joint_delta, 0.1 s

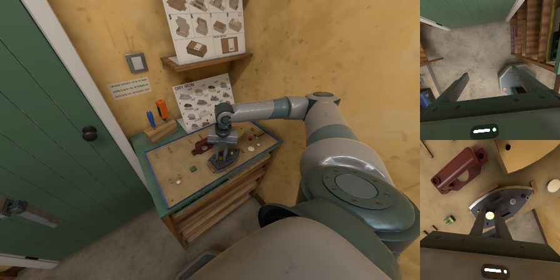R joints 72 66 -84 126 78 -86 -81, 462 -343 60, 0 0 -100, -63 -78 0, 26. L joints 74 63 -71 122 87 -98 57, 496 344 142, 0 0 -100, 0 -100 0, 128. Torso joints 733. Base. Head -34 44. Camera 122 -46 621, 59 -40 -70, -56 -83 0

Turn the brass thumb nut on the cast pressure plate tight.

R497501504503497498646497 B500500500
